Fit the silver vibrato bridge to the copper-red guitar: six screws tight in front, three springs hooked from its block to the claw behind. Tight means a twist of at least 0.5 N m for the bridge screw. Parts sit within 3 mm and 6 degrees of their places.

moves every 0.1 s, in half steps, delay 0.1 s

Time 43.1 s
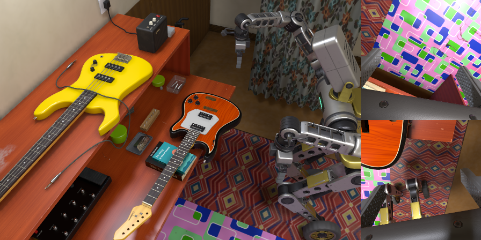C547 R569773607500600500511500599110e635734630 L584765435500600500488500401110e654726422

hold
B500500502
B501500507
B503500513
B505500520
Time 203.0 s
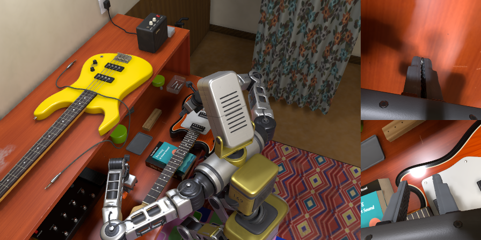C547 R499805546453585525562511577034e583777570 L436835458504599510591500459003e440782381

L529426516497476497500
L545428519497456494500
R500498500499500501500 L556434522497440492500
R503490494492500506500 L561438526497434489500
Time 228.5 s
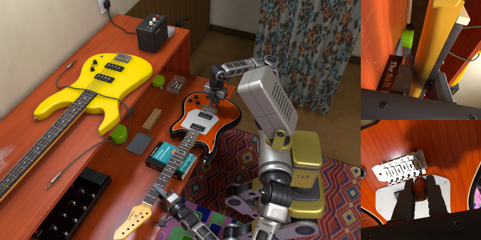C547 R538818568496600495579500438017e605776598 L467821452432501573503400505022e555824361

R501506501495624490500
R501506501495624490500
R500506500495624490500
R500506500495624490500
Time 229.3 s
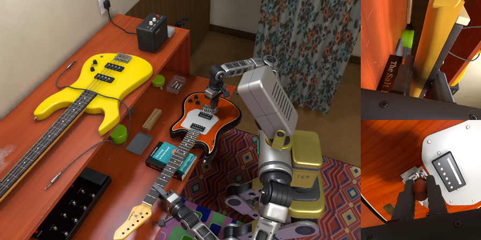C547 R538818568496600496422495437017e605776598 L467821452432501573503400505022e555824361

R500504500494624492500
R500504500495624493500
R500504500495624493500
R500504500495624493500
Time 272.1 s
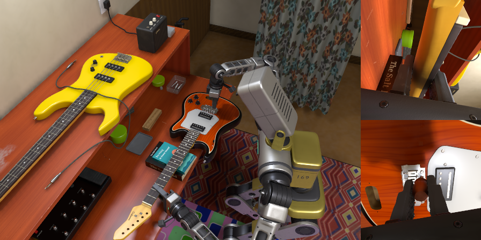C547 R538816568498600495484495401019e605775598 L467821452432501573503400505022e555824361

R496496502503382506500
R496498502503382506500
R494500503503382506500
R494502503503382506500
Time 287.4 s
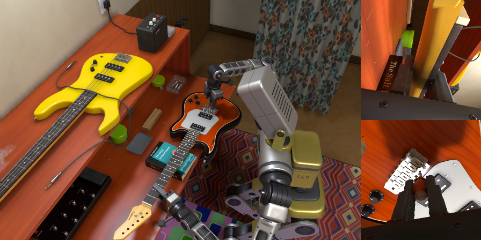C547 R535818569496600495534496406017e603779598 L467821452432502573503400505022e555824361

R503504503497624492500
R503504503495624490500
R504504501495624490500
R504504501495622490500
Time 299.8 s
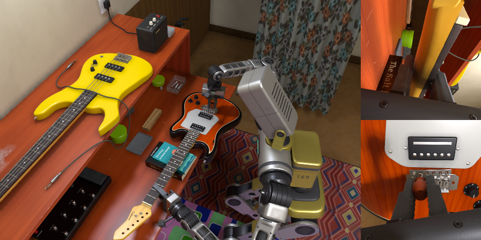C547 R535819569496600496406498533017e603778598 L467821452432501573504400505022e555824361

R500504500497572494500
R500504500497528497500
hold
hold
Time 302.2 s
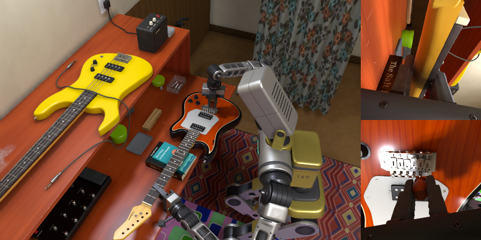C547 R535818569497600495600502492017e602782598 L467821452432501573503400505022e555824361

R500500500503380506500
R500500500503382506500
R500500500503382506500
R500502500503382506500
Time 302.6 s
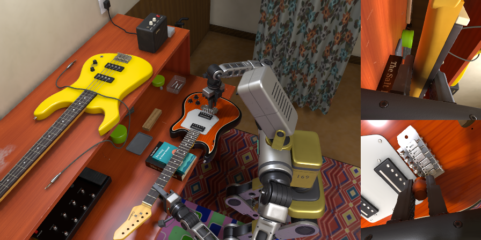C547 R535818570497600496568505573017e602781598 L467821452432501573503400505022e555824361

R500504500503382506500
R500506500503396506500
R499506499500480500500
R499504499498570496500
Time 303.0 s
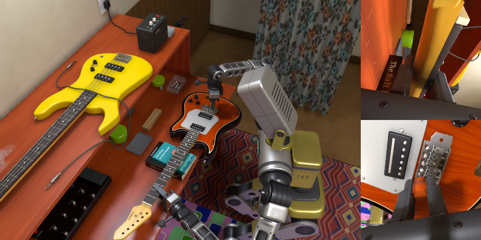C547 R536819570497600495498505600017e603779598 L467821452432501573503400505022e555824361

R499504499497612494500
R499504499497622494500
R497504500497624494500
R499504501498624493500
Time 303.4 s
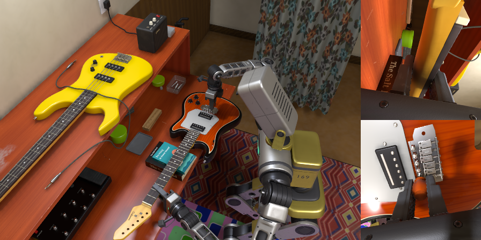C547 R536819569497600495553506585017e603779598 L467821452432501573503400505022e555824361

R499504501498624493500
R499504501498624493500
R500504503498624493500
R500504503498624493500
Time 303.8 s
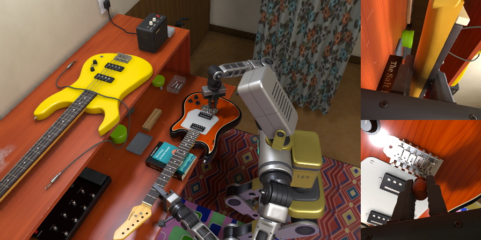C547 R535819569497600495597504523017e603780598 L467821452432502573503400505022e555824361

R500504503498626493500
R500504503497626492500
R502504504497624492500
R502504504498624490500
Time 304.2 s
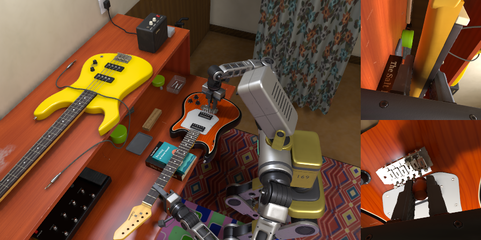C547 R535819569496600495571499430017e603779598 L467821452432501573503400505022e555824361

R503504503498624490500
R503504503497624492500
R503504503497624492500
R504504501495624490500
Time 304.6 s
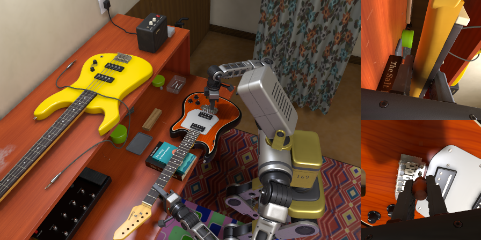C547 R535820569496600495490495401017e603779598 L467821452432501573503400505022e555824361

R504504501495624490500
R504504501495624490500
R504504501495624490500
R504504498495624490500
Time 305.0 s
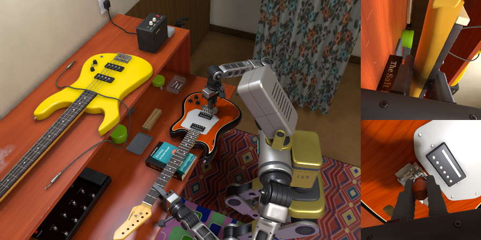C547 R535820570496600496422494437017e603779598 L467821452432501573503400505022e555824361

R504504498494624492500
R504504498495624493500
R503504497495624493500
R501504499495614493500
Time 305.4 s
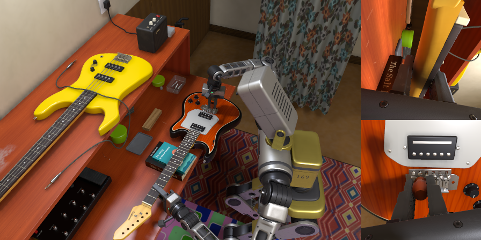C547 R535820570496600496405498533017e603778598 L467821452432501573504400505022e555824361

R501504499497574494500
R500502497497530497500
hold
hold
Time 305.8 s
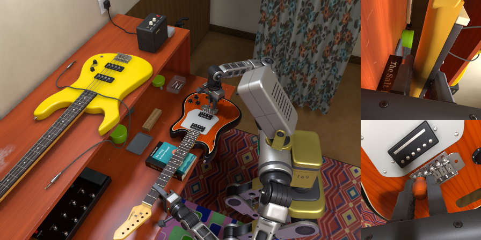C547 R535820570497600496435501576017e603779598 L467821452432501573503400505022e555824361

R500498497501454501500
R500494497502404504500
R500492500503384506500
R499496501503382506500
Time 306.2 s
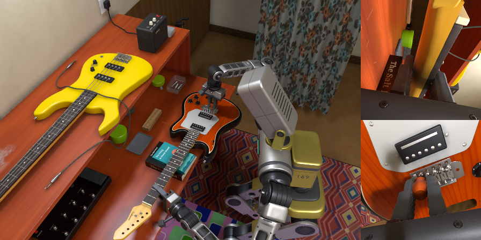C547 R535819569497600495413500549017e603780598 L467821452432501573503400505022e555824361

R497500500503382506500
R499500499503382506500
R500500500503382506500
R500500500503382506500
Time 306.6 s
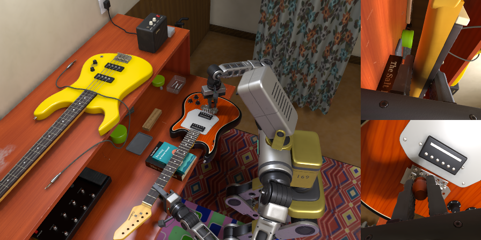C547 R535819569497600495407496464017e602781598 L467821452432501573503400505022e555824361

R500500500503380506500
R500500500503380506500
R500500500503382506500
R500500500503382506500
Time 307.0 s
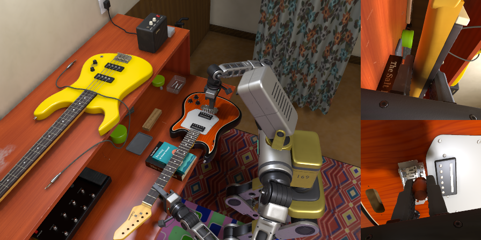C547 R535819569498600495471495404017e602781598 L467821452432501573503400505022e555824361

R499502499503382506500
R499500499502382507500
R500500500502380507500
R500500500503380506500
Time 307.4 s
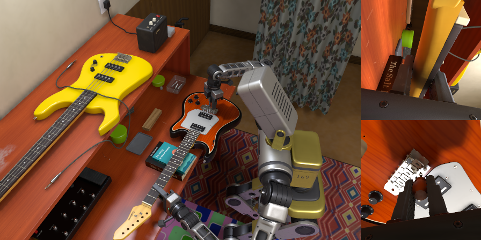C547 R535819569497600495556497417017e602781598 L467821452432501573503400505022e555824361

R497500500503382506500
R497500500503382506500
R500500500503382506500
R500500500503382506500
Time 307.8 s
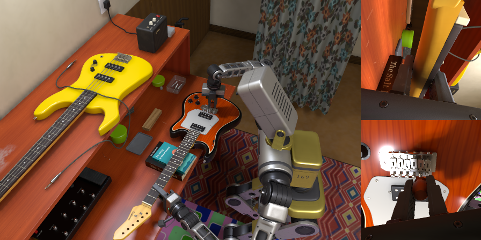C547 R535819569497600495600502492017e602781598 L467821452432501573503400505022e555824361

R500500500503380506500
R500500500503380506500
R500500500503382506500
R500500500503382506500
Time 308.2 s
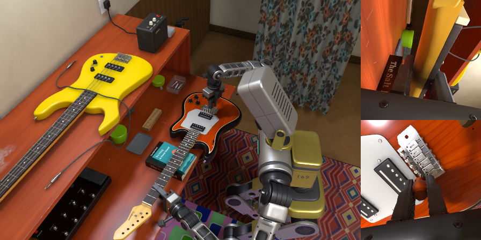C547 R535819570497600495568505573017e602781598 L467821452432501573503400505022e555824361

R500504500503382506500
R499506499503398506500
R499506499501480501500
R500506500498568496500
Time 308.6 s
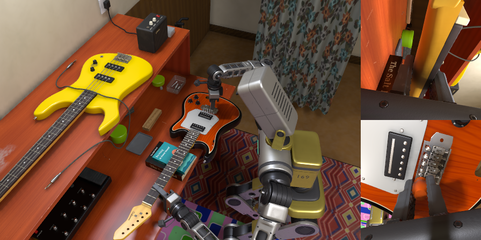C547 R535819569497600495498505600017e602781598 L467821452432501573503400505022e555824361

R500504500497610494500
R500504500497620494500
R500504500497624494500
R500504500497624494500
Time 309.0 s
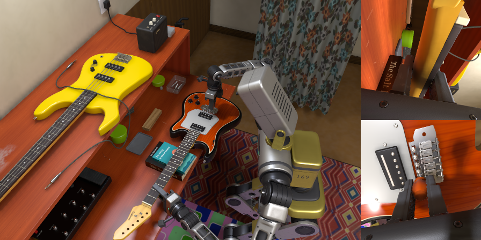C547 R535820569497600495543506590017e603780598 L467821452432501573503400505022e555824361

R499504501498624493500
R499504501497622492500
R500504503498622493500
R501504501498624493500
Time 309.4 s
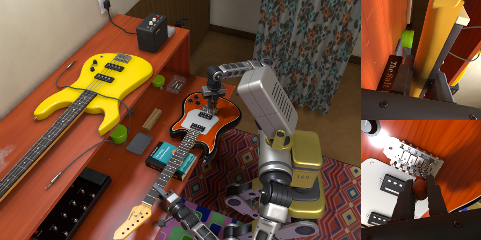C547 R535820569497600495599504512017e602781598 L467821452432502573503400505022e555824361

R501504501498624493500
R501504501498624493500
R501504501497622492500
R501504501497622492500
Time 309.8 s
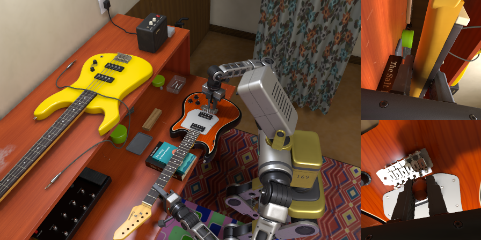C547 R535820569496600495571499429017e603779598 L467821452432501573503400505022e555824361

R501504501497624492500
R501504501497624492500
R501504501497622492500
R501502501497622492500
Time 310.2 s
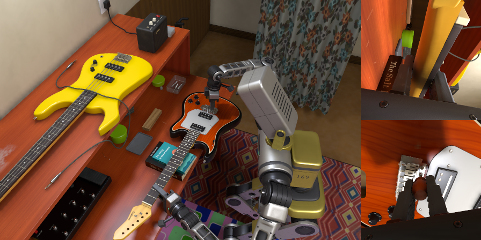C547 R535820569496600495489495401017e603778598 L467821452432501573503400505022e555824361

R501502501497622492500
R501502501497622492500
R500502500495620493500
R500502500497620494500
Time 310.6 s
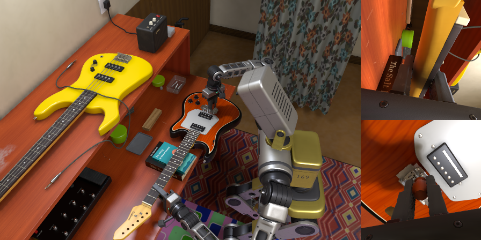C547 R535820569497600495415495448017e603780598 L467821452432501573503400505022e555824361

R500502500497622494500
R500502500495622493500
R500502500498622493500
R500502500498614493500
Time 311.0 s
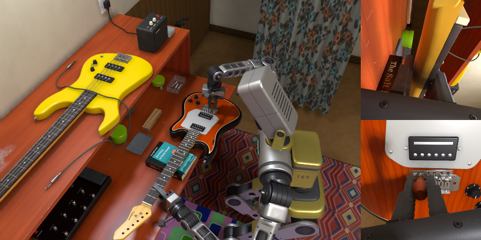C547 R535820569497600495403498523017e603779598 L467821452432501573503400505022e555824361

R499502501498572496500
R499502501500528497500
hold
hold
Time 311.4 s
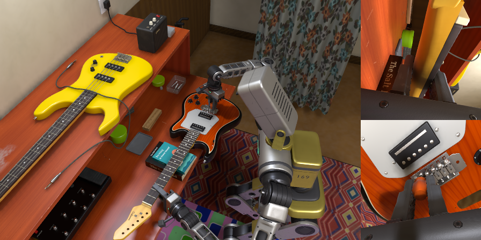C547 R535820569497600495435502576017e603780598 L467821452432502573503400505022e555824361

R500498500503452503500
R500494500503402506500
R500494500503382506500
R500498500503382506500
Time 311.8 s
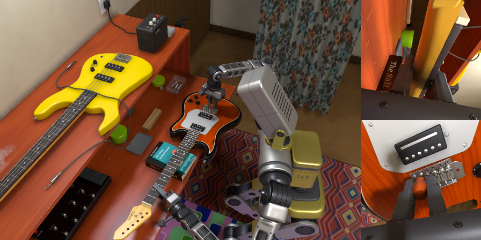C547 R535820569497600495413500550017e603780598 L467821452432501573503400505022e555824361

R500500500505382507500
R500500500505382507500
R499500499503380506500
R499500499503380506500
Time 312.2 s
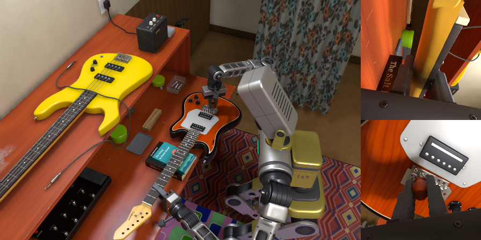C547 R536819569497600496407496464017e603779598 L467821452432501573503400505022e555824361

R500500500503382506500
R500500500503382506500
R500500500503382506500
R500500500503382506500
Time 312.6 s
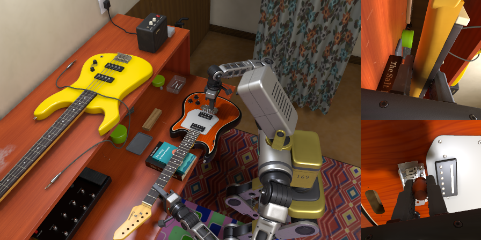C547 R536819569497600495471495405017e603780598 L467821452432501573503400505022e555824361

R500500500503380506500
R499500501503380506500
R499500501503382506500
R500500500503382506500
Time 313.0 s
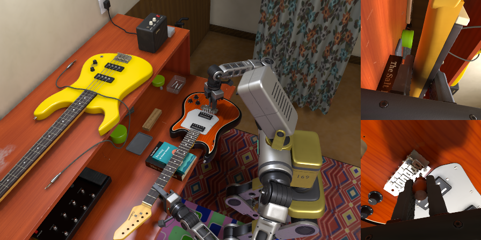C547 R536819569497600495547497412017e603779598 L467821452432501573503400505022e555824361

R500500500503382506500
R499500499503382506500
R497500500503380506500
R499500501503380506500
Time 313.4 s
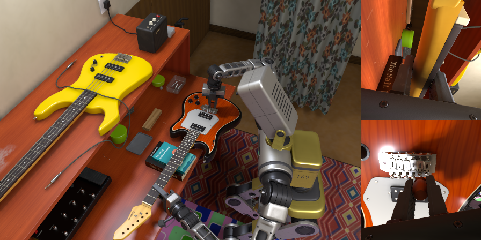C547 R536819569497600495600503492017e603779598 L467821452432501573503400505022e555824361

R500500500503382506500
R499500499503382506500
R499500499503382506500
R500502500503382506500
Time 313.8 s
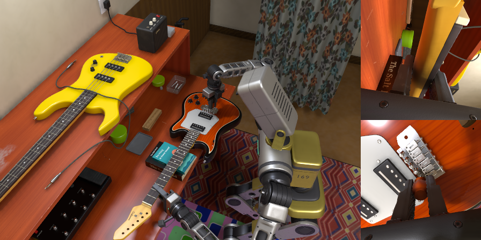C547 R535819570497600495568506573017e602780598 L467821452432501573503400505022e555824361

R500504500503380506500
R499506499503396506500
R499506499501480501500
R500504500498570496500
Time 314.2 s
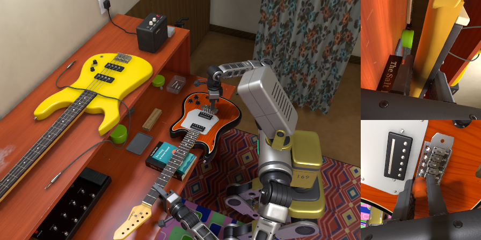C547 R535820569497600495498505600017e602780598 L467821452432501573503400505022e555824361

R500506500497614494500
R500506500498624493500
R500506500498624493500
R500504500498624493500
